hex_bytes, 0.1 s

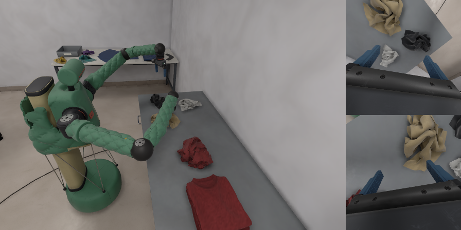R 6 825 1155, -14 95 28, 8 -28 96, 110. L -75 601 1460, 4 100 3, -63 0 78, 110. Base. Camera 1814, 3 58 81, 100 -5 0

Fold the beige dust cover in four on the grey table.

7E68248078607DE814000800800800800800800000800800800
